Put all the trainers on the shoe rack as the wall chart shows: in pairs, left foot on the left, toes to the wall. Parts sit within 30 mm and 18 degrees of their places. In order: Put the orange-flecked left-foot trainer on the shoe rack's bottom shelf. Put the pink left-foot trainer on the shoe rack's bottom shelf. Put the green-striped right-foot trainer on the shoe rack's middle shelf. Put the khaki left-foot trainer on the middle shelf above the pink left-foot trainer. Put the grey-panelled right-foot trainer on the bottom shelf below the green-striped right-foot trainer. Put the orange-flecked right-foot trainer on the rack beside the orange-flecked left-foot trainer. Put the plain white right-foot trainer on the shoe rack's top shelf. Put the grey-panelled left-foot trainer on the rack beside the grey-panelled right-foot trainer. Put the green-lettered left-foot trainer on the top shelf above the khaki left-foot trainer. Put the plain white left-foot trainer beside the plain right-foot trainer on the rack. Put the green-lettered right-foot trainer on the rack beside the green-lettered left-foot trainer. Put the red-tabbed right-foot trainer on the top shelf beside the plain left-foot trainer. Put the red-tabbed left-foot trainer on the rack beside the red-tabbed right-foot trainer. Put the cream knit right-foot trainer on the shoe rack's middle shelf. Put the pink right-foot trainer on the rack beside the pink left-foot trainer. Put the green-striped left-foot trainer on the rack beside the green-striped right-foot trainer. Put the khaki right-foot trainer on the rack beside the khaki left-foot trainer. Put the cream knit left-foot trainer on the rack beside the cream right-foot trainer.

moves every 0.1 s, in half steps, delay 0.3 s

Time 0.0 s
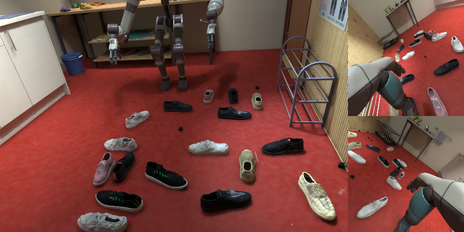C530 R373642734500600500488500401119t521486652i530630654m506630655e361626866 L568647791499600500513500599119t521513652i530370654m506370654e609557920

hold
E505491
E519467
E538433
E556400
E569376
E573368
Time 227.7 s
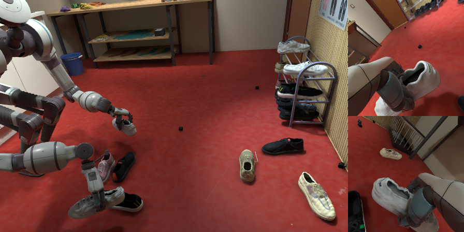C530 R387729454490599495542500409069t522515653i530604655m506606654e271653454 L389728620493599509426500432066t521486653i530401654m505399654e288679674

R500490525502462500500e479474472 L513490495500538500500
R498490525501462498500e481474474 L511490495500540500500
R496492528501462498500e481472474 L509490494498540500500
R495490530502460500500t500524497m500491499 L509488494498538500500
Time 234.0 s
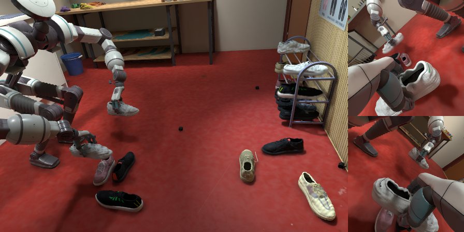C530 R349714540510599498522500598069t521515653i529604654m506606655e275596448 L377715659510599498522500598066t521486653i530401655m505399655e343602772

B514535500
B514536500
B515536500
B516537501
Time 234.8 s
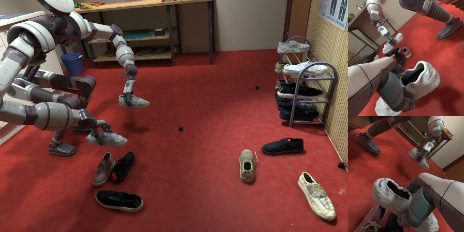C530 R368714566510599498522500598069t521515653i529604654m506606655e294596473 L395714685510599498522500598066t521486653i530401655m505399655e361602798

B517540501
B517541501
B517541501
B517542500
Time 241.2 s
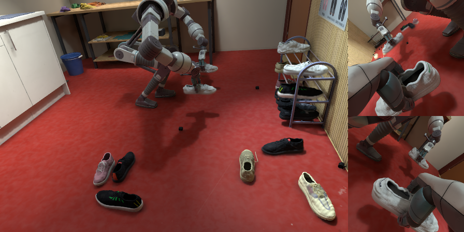C530 R532714715510599498520500598069t521515653i529604654m506605655e457596623 L557714834510599498520500598066t521486653i530401655m505399655e518602949

B544507500
B534505500
B524504500
B513502500
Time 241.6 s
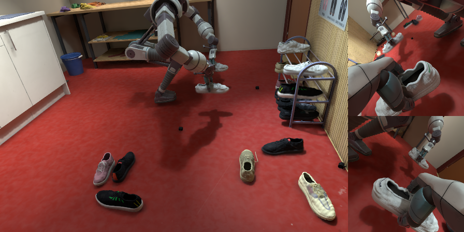C530 R556714714510599498520500598069t521515653i529604654m506605655e482596622 L581715833510599498520500598066t521486653i530401655m505399655e543602948

B506499500
B506494500
B513487500
B522480500
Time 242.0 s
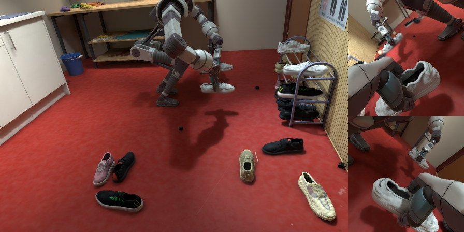C530 R565714713510599498520500598069t521515653i529604654m506605655e494596621 L590715833510600498520500598066t521486653i530401655m505399655e554602947

B530473500
B535469500
L500498500 B538467500
B538466500
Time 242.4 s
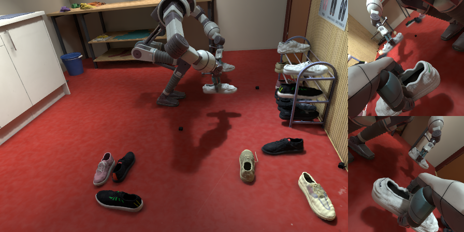C530 R570714706510599498520500598069t521515653i529604654m506605655e498596615 L595714826510599498520500598066t521486653i530401655m505399655e558602941

B537467501
B533470501
B528474500
B522480499
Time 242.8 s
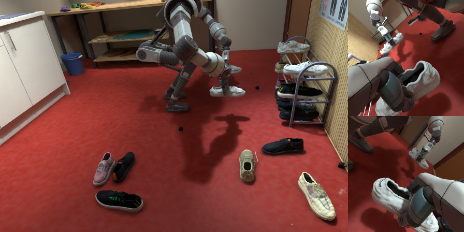C530 R583714689510599498520500598069t521515653i529604654m506605655e510596599 L607715809510599498520500598066t521486653i530401655m505399655e570602925

B515487500
hold
hold
hold
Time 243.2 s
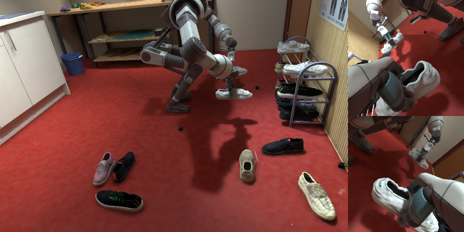C530 R592714677510599498520500598069t521515653i529604654m506605655e520596585 L616714797510599498520500598066t521486653i530401655m505399655e580602911

hold
hold
hold
hold
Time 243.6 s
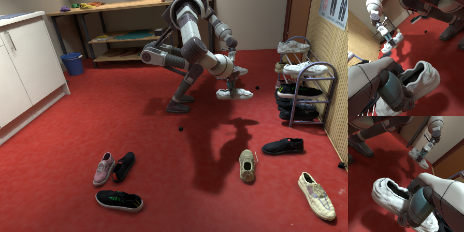C530 R592714676510599498520500598069t521515653i529604654m506605655e521596584 L617714796510599498520500598066t521486653i530401655m505399655e581602910

R509484502 L507486493
R520468506 L515470485500500498500
R537444511500500498500 L531444471499500496500
R550426514499500496500 L543426463499500496500
R561410518 L548414455497502496500
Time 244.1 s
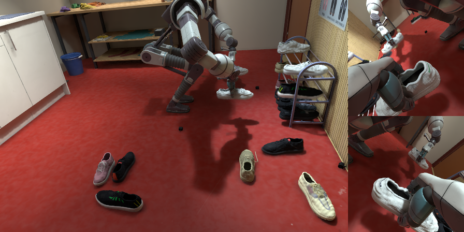C530 R594712677510599498520500598069t521515653i529604654m506605655e521596584 L618713795510599498520500598066t521486653i530401655m505399655e582602910

R561406520500502498500 L549410451497502496500
R563404520499502496500 L551408451499500494500
R563404518e533486499 L551408451499500494500
R561404520499500496500e539486500 L551408451
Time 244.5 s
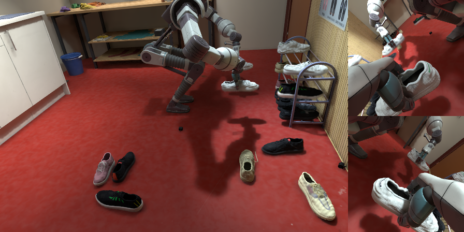C530 R604697680512599498520500598069t521515653i529604654m506605655e524594583 L626698787513599497521500598066t521486653i530401655m505399655e585601909

R563404520e541488502 L552408453497500496500e544502477
R563404520501502496500 L551408451497500495500e548500474
R563406518 L552410453497502495500
R564414515 L552412453497502495500
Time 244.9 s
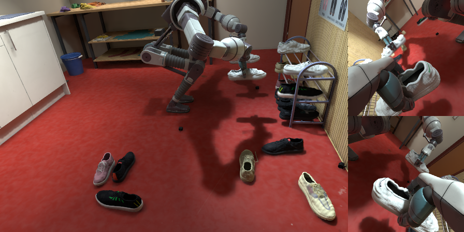C530 R618677684515599497520500598069t521515653i529604654m506605655e530591583 L638678776516599496521501598066t521486653i530401655m505399655e592603905

R571428510500500498500 L556420456
R584452499 L567438460499500496500
R592476489500500498500e560508516 L579460465
R596492482e561508518 L590482471
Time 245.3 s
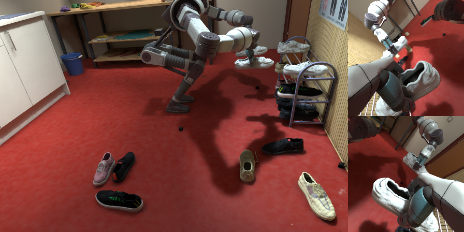C530 R632658687516599497521500598069t521515653i529604654m506605655e540590584 L649660766519598494522502598066t521486653i530401655m505399655e603603899

R600498479e562510522 L599494476e549512451
R602502479e562514524 L601502477e547512450
R601502477e563514528 L602502479e546512448
R601500477e563514530 L600502480e544512448
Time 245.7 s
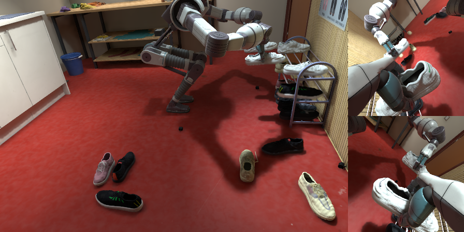C530 R654654684516599497521500598069t521515653i529604654m506605655e556593589 L669653759520598494522502597066t521486653i530401655m505399655e616607886

R601500477e564512532 L600500479e546510444
R600500479e565510536 L600500478e545508440
R598502480e565508538 L600500478e544504438
R594500481e563506538 L598500478e544500436
